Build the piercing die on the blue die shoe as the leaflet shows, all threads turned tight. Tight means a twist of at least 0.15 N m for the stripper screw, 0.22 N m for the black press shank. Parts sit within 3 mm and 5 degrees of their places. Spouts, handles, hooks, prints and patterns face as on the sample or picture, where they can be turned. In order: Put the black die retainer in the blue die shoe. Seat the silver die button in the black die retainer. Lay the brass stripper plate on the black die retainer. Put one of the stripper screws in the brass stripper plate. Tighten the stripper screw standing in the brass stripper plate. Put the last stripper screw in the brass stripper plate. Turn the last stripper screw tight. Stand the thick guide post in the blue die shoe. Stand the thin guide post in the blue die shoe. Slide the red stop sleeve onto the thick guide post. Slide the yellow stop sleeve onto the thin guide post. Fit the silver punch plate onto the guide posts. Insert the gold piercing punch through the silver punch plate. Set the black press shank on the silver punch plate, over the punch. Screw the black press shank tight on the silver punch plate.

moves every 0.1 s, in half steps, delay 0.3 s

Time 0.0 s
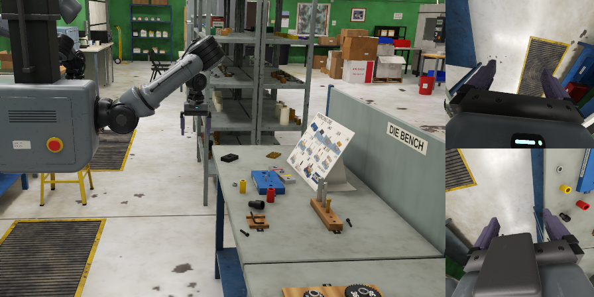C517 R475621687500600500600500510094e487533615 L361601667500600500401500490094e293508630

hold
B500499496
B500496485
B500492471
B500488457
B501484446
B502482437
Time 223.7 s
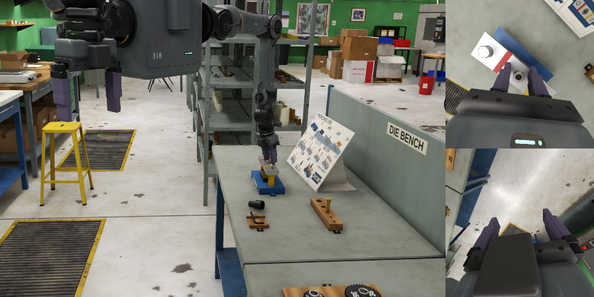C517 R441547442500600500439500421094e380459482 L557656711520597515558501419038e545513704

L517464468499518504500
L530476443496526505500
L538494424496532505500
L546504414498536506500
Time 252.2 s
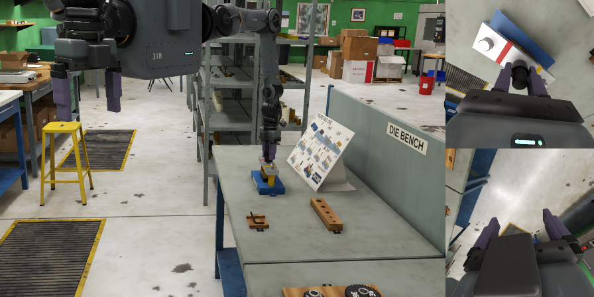C517 R441547442500600500439500421094e380459482 L554652709500600500536500407035e542508706

L500500500502608501500
L500500500502610501500
L500500500500610500500
L500500500500610500500
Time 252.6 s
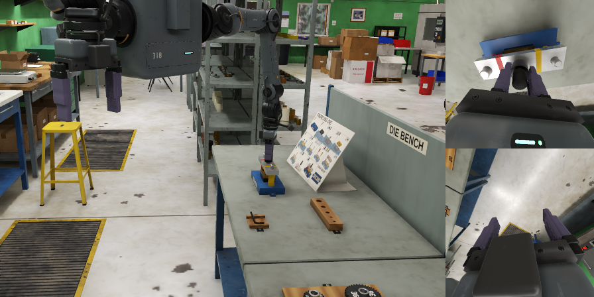C517 R441547442500600500439500421094e380458482 L554652709500600500465500406035e542508706

L500500500500608500500
L500500500500608500500
L500500500500602500510
L500500500500564500509
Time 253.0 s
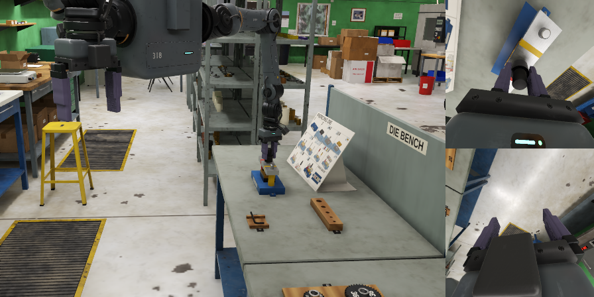C517 R441547442500600500439500421094e380458482 L554652709500600500404500472035e543508705

hold
hold
L500500500500500500500
hold
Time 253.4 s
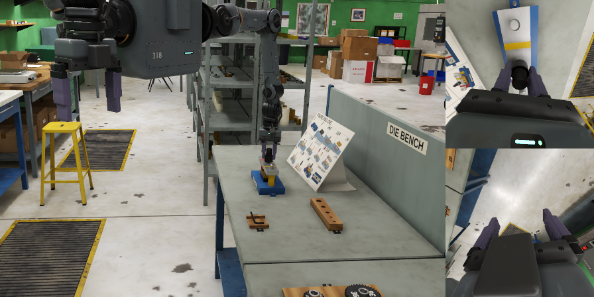C517 R441547442500600500439500421094e380458482 L554653709500600500402500520044e543508705

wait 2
L500500500500454500500
L500500500500408500500
L500500500500392500500
L499500502500392500500
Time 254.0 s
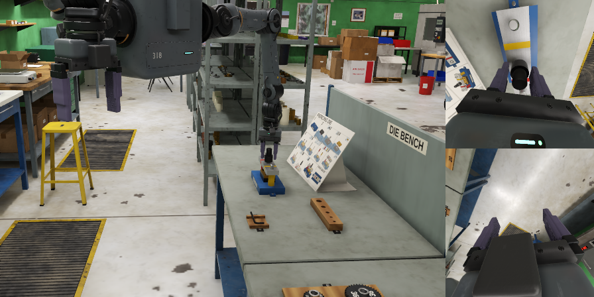C517 R441547442500600500439500421094e380458482 L554653709500600500401500516044e543508705

L499500502500390500500
L500500500500390500500
L501500498500392500500
L500500500500392500500
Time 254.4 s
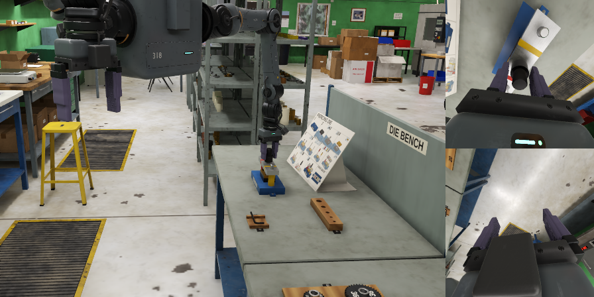C517 R441547442500600500439500421094e380458482 L554653709500600500414500448044e543508705

L500500500502390501500
L500500500502390501500e494500506
L500500500500390500500
L500500500501392498500
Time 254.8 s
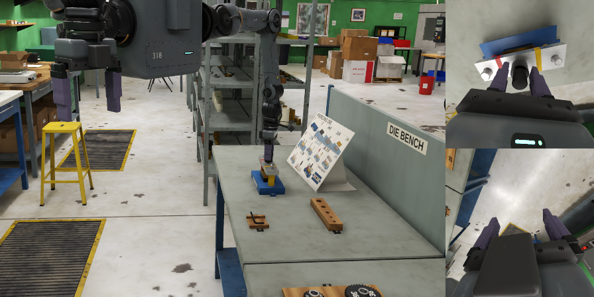C517 R441547442500600500439500421094e380458482 L554653709500600500480500402044e543508705

L499500502500392500500
L500500500500390500500
L499500502500390500500
L500500500500392500500
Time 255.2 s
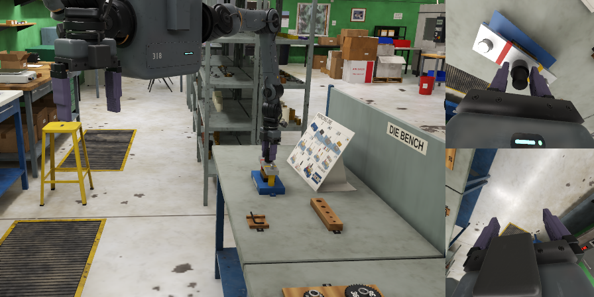C517 R441547442500600500439500421094e380459482 L554653709500600500559500419044e542508706

L500500500500392500500
L500500500500392500500
L500500500500392500500
L500498500500390500500
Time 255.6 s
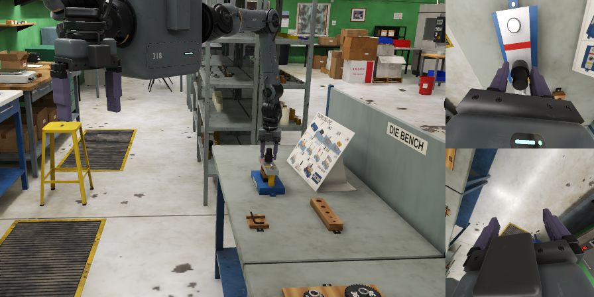C517 R441547442500600500439500421094e380459482 L554653709500600500599500489044e542508706

L500500500500390500500
L500500500500390500500
L500500500500390500500
L499500502500392500500
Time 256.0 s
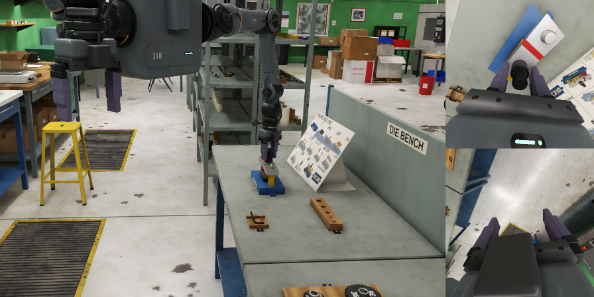C517 R441547442500600500439500421094e380459482 L554652709500600500569500573044e542508706

L500500500500392500500
L500500500500398500500e494500506
L500500500500436500500
hold
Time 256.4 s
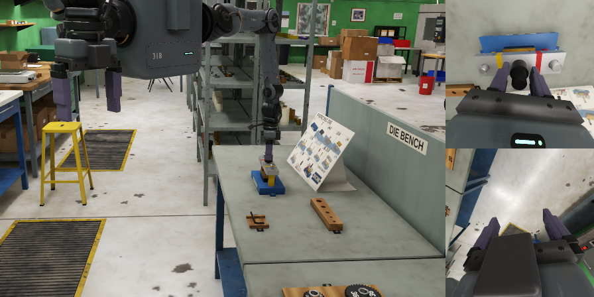C517 R441547442500600500439500421094e380459482 L554652709500600500503500600044e542508707

hold
L500500500500500500460
L500500500500500500460
L500500500500500500460
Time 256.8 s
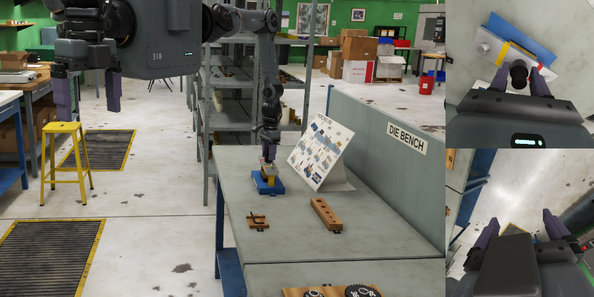C517 R441547442500600500439500421094e380459482 L554652709500600500456500590044e541508707

hold
L500500500500500500461
hold
L499500502500508500500
L499500502500546500500
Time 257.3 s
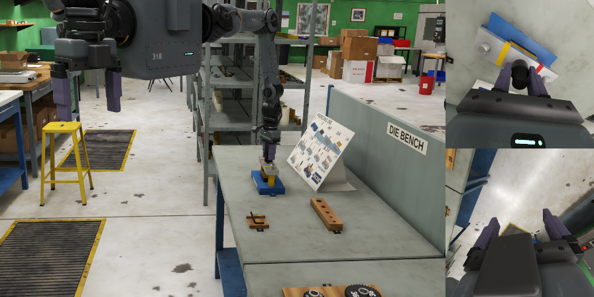C517 R441547442500600500439500421094e380459482 L554652709500600500456500590035e541508707

L499500502500586500500
L499500502500606500500
L499500502500610500500
L499500502500608500500
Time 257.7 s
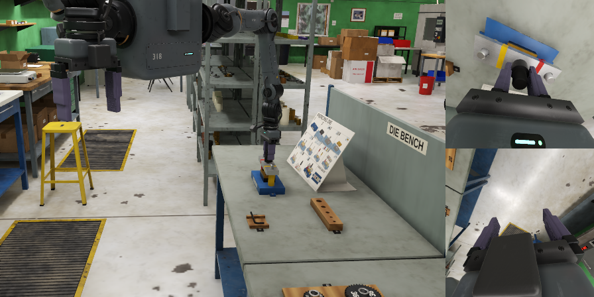C517 R441547442500600500439500421094e380459482 L554652709500600500478500598035e541508707

L499500502500608500500
L499500502500610500500
L499500502500610500500
L499500502500610500500
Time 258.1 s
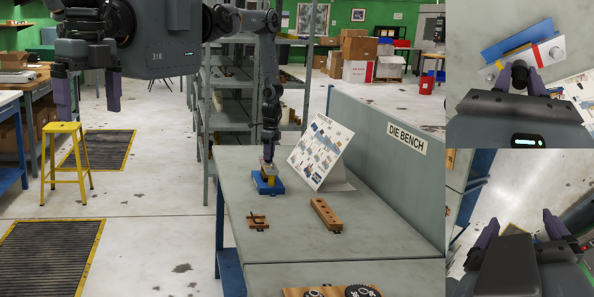C517 R441547442500600500439500421094e380459482 L554653709500600500556500583035e541508707

L499500502500610500500
L499500502502608501500
L499500502502608501500
L499500502500610500500
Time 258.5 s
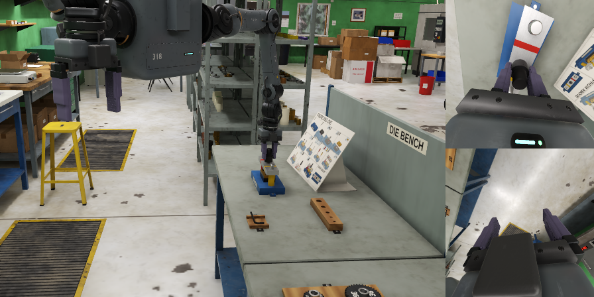C517 R441547442500600500439500421094e380459482 L554653709500600500600500503035e542508706

L499500502500610500500
L499500502500610500500
L499500502500610500500e496500505
L499500502500608500500
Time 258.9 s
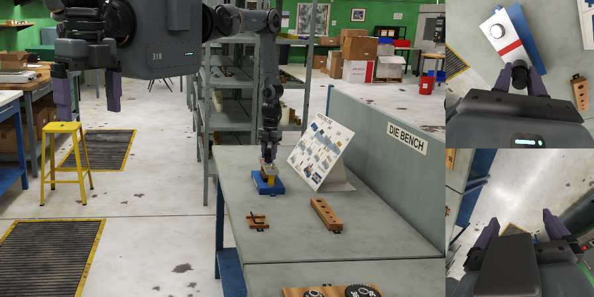C517 R441547442500600500439500421094e380459482 L554653709500600500570500429035e543508706

L499500502500608500500
L499500502500610500500
L499500502500610500500
L499500502500610500500
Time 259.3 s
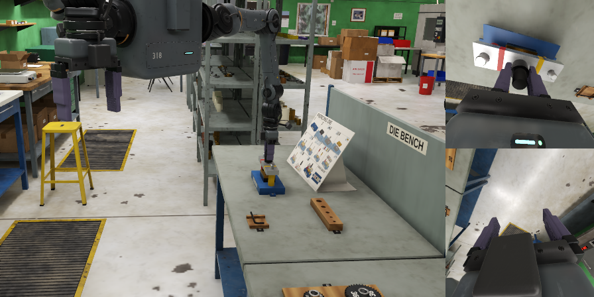C517 R441547442500600500439500421094e380458482 L554653709500600500506500400035e542508706

L499500502500610500500
L499500502500608500500
L499500502500608500500
L499500502500610500500
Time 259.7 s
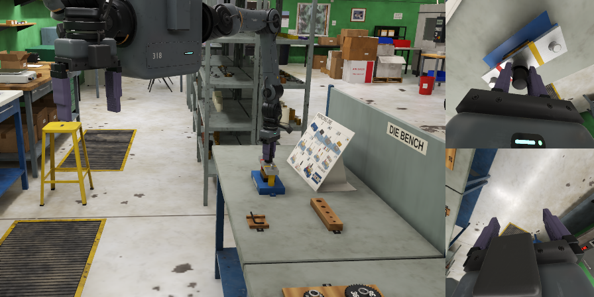C517 R441547442500600500439500421094e380459482 L554653709500600500430500428035e543508706

L499500502500602500510
L499500502500564500509
hold
hold
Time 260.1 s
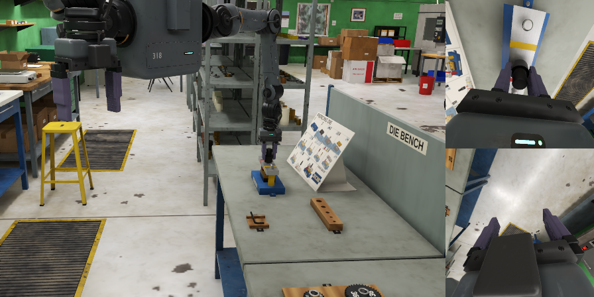C517 R441547442500600500439500421094e380459482 L554653709500600500401500511035e543508705

L500500500500500500500
hold
hold
hold
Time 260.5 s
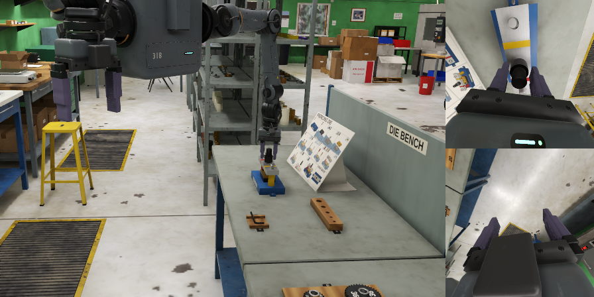C517 R441547442500600500439500421094e380459482 L554653710500600500402500521044e543508705

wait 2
L500500500500454500500
L500500500500408500500
L500500500500392500500
L501500498500390500500
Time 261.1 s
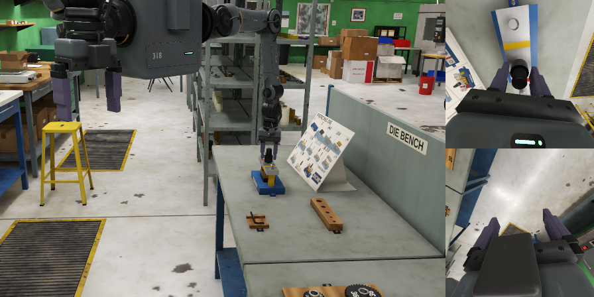C517 R441547442500600500439500421094e380459482 L554653709500600500400500507044e543508705

L501500498500390500500
L500500500500392500500
L499500502500392500500
L500500500502390501500
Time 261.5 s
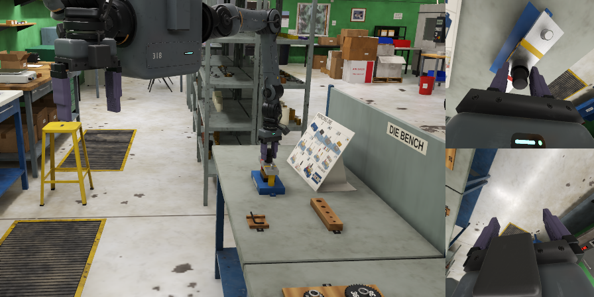C517 R441547442500600500439500421094e380459482 L554653709500600500420500439044e543508705

L501500498502390501500
L501500498501392498500e494498506
L500500500501392498500
L500500500500390500500
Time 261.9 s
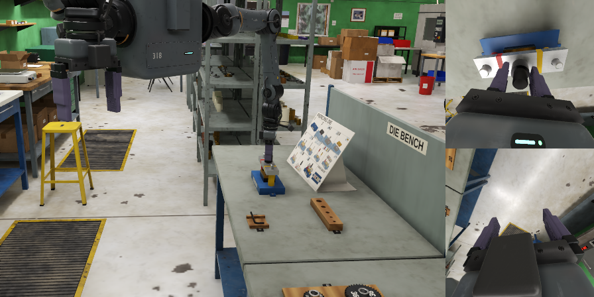C517 R441547442500600500439500421094e380459482 L554653709499600500501500400044e543508705

L499498502500390500500
L499500502500390500500
L500500500500392500500
L501500498500392500500
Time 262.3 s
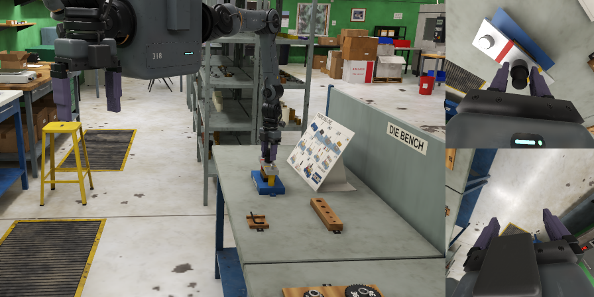C517 R441547442500600500439500421094e380459482 L554653709500600500574500433044e542508706

L500500500500390500500
L499500502500390500500
L500500500500392500500
L500500500500392500500
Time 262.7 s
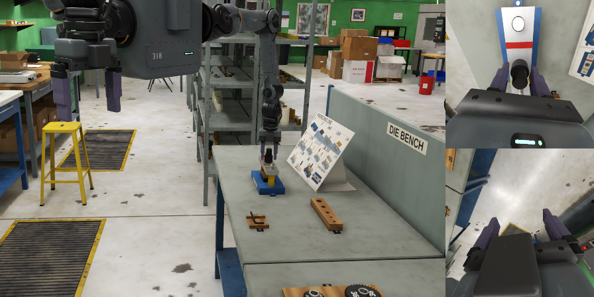C517 R441547442500600500439500421094e380459482 L554653709500600500600500509044e542508706

L500500500500390500500
L500500500500390500500
L501500498500390500500
L500500500500392500500
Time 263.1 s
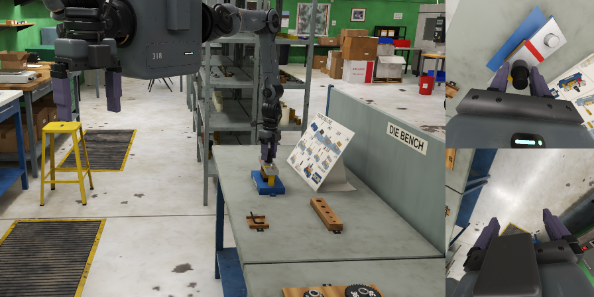C517 R441547442500600500439500421094e380459482 L554653709500600500569500573044e542508706

L500500500500392500500
Re501500498 L500500500500398500500e492500506
L500500500500436500500
L503500499500478500500
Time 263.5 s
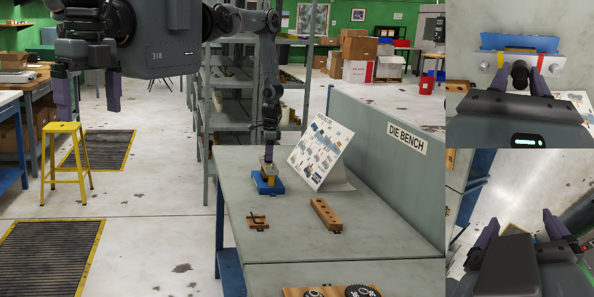C517 R441547442500600500439500421094e380459482 L554653709500600500483500599044e542508706

hold
L500500500500500500460
L498500499500500500460
L500500500500500500460
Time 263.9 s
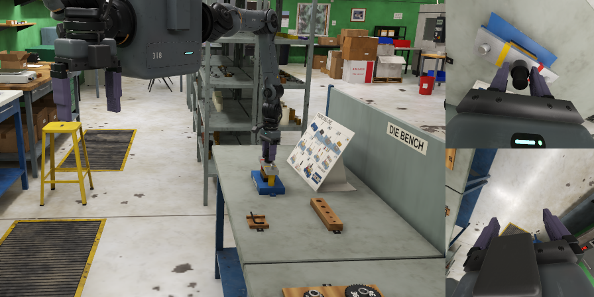C517 R441547442500600500439500421094e380459482 L554653709500600500456500590044e541508707

hold
L500500500500500500464
hold
L500500500500508500500
L500500500500546500500
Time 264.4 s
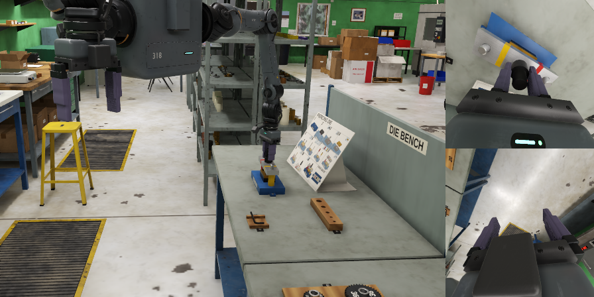C517 R441547442500600500439500421094e380459482 L554653709500600500456500590036e541508707

L500500500500588500500
L500500500500606500500
L500500500500608500500
L501500498500610500500
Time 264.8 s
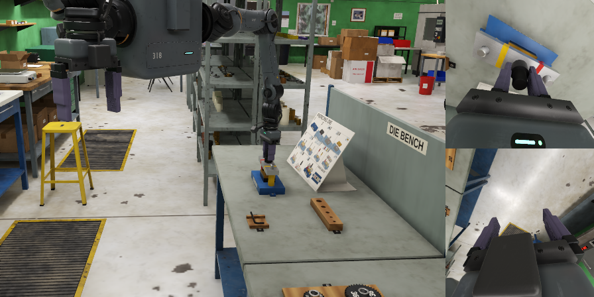C517 R441547442500600500439500421094e380459482 L554653709500600500478500598035e541508707

L501500498500610500500
L501500498500608500500
L501500498499608502500
L501500498499610502500
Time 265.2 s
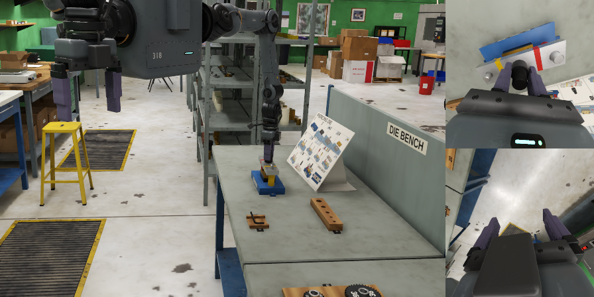C517 R441547442500600500439500421094e380459482 L554653709500600500557500582035e542508706

L499500497500610500500
L499500497500610500500
L499500497499610502500
L499500497499608502500
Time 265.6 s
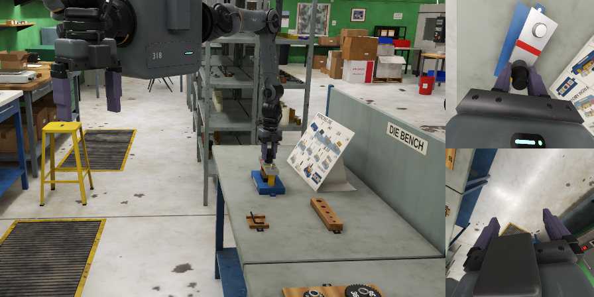C517 R441547442500600500439500421094e380459482 L554653709500600500597500524035e542508706

L499500497499610502500
L498500499500610500500
L498500499500610500500
L498500499501608503500
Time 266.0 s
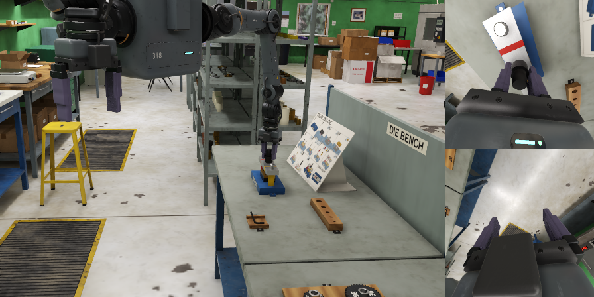C517 R441547442500600500439500421094e380459482 L554653709500600500584500445035e543508706

L498500499501608503500
L498500499502610501500
L498500499500610500500
L497500501502608501500
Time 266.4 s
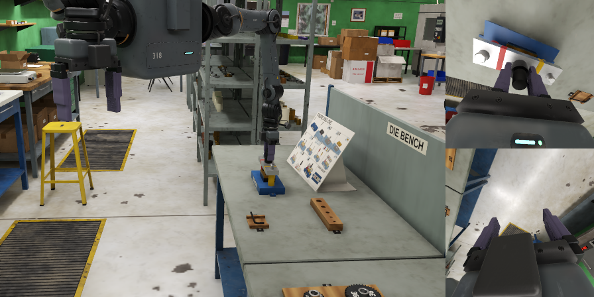C517 R441547442500600500439500421094e380459482 L554653709500600500516500401035e543508705

L497498501502608501500
L497498501500610500500e496500505
L499498502500610500500
L499498502500610500500
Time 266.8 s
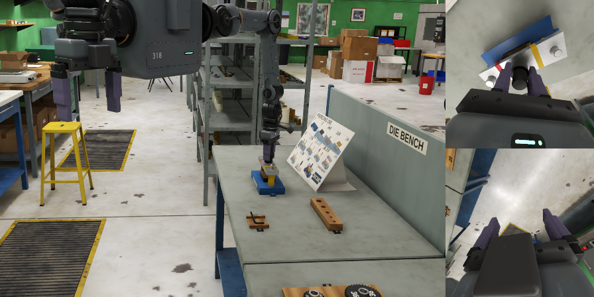C517 R441547442500600500439500421094e380459482 L554653709500600500438500421035e543508705

L499498502500602500510
L499498502500564500509
hold
hold
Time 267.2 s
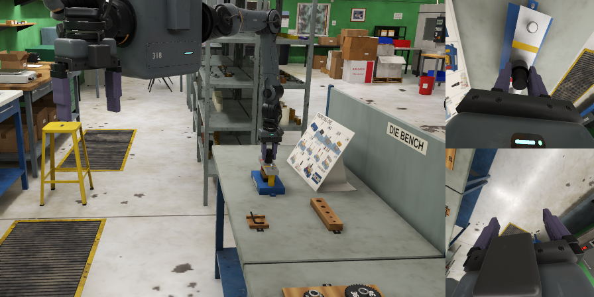C517 R441547442500600500439500421094e380459482 L554653709500600500400500502035e543508705

hold
L501500498500500500500
hold
hold
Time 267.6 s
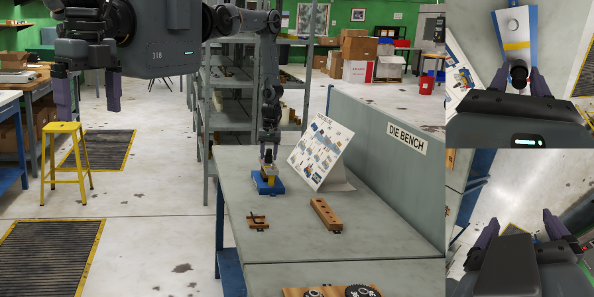C517 R441547442500600500439500421094e380459482 L554653709500600500402500520044e543508705

hold
L500500500500454500500
L502500501500408500500
L502500501500392500500
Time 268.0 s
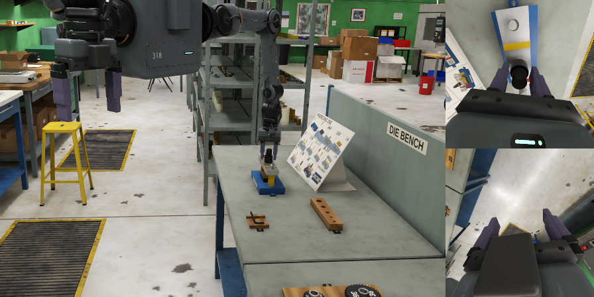C517 R441547442500600500439500421094e380459482 L554653709500600500402500521044e543508705

L500502500500390500500
L498502499500390500500
L500500500500392500500
L500500500500392500500
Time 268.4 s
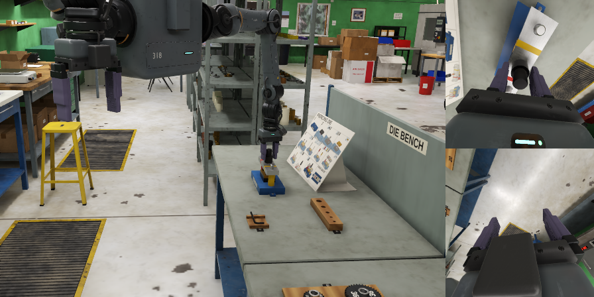C517 R441547442500600500439500421094e380459482 L554653709500600500410500457044e543508705

L500500500500390500500
L500500500500390500500
L500500500500392500500
L500500500502392501500
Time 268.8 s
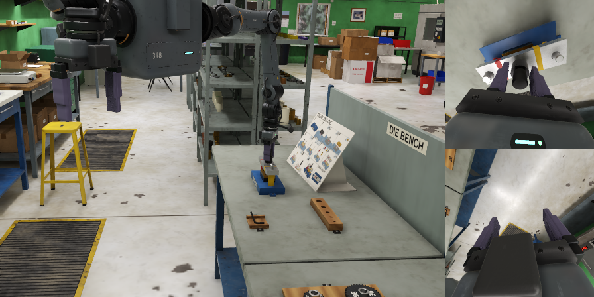C517 R441547442500600500439500421094e380459482 L554653709500600500480500402044e543508705

L500500500502390501500
L500500500500392500500
L499500502500392500500
L500500500501390498500e494500506
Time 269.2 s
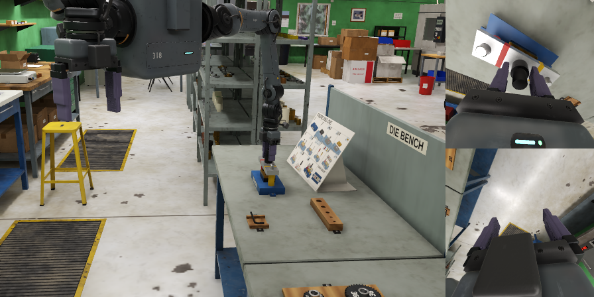C517 R441547442500600500439500421094e380459482 L554653709499600500550500414044e543508706

L500500500501390498500
L500500500500392500500
L501498503499392502500
L502500501500390500500
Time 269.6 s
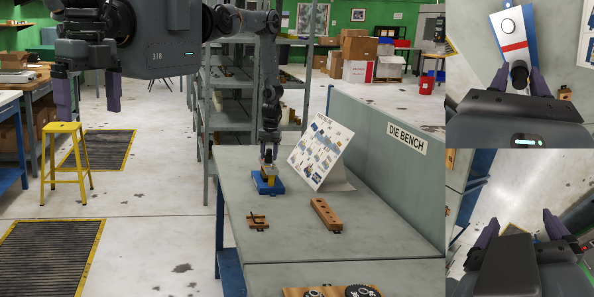C517 R441547442500600500439500421094e380459482 L554654709500600500598500478044e542509706

L500500500500390500500
L500502500500392500500
L500500500500392500500
L500500500500390500500
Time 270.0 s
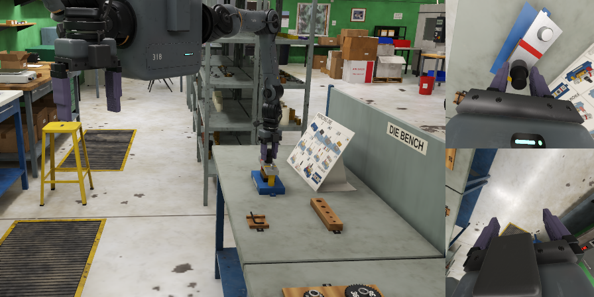C517 R441547442500600500439500421094e380459482 L554653709500600500582500557044e542509706

L500500500500390500500
L500500500500392500500
L500500500500398500500
L502500501500436500500
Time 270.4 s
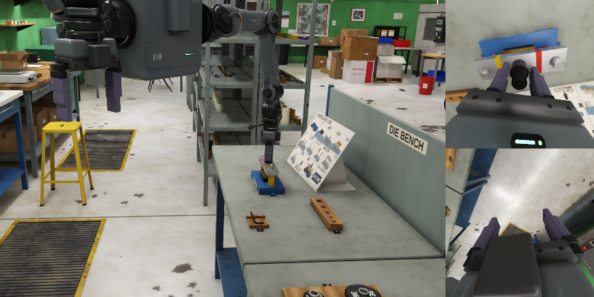C517 R441547442500600500439500421094e380459482 L554653709500600500513500599044e542509706

L500500500500478500500
L500500500
L500500500500500500460
L500500500500500500460
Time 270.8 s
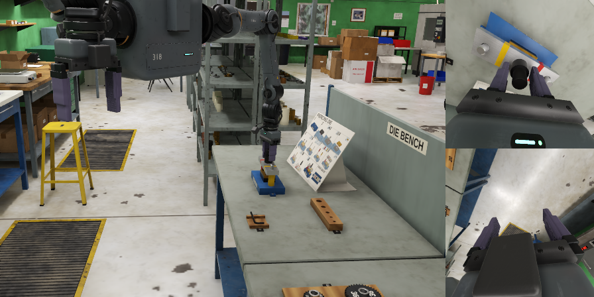C517 R441547442500600500439500421094e380459482 L554653709500600500456500590044e542509706

L500500500500502500460
hold
L500500500500500500500
L500500500500500500463
L500500500500508500500
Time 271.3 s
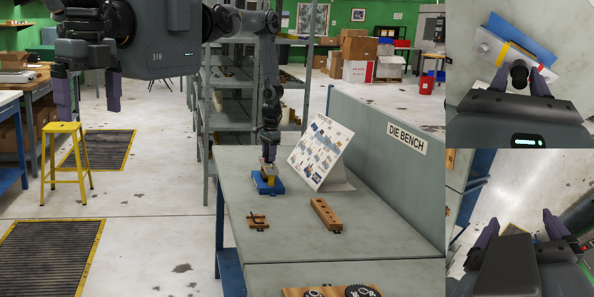C517 R441547442500600500439500421094e380459482 L554653709500600500456500590044e542509706

L500500500500546500500
L500500500500586500500
L499500502500604500500
L499500502500608500500
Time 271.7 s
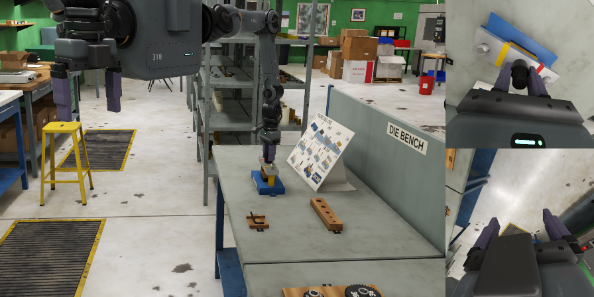C517 R441547442500600500439500421094e380459482 L554653709500600500458500591036e542509706

L499500502500610500500
L499500502500610500500
L499500502500610500500
L499500502500610500500
